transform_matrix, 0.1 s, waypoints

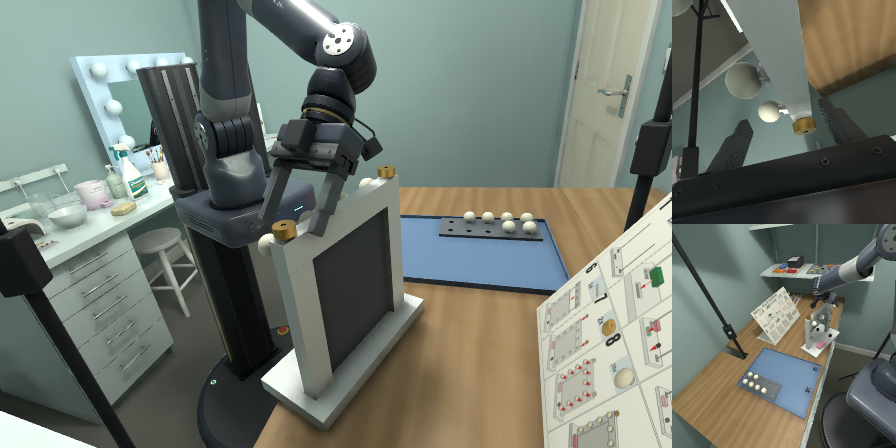R 517 -182 283, 6 -65 -76, 100 8 1, 79. Base. Camera 843 -413 454, -66 62 -43, 72 68 -12
matrix: -0.056 0.997 0.058 0.517 0.753 0.081 -0.653 -0.182 -0.655 0.007 -0.755 0.283; gripper: 0.079
base: 0.000 0.000 0.000

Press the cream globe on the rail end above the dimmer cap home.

matrix: -0.063 0.996 0.065 0.517 0.752 0.090 -0.653 -0.182 -0.656 0.008 -0.755 0.283
base: 0.000 0.000 0.001
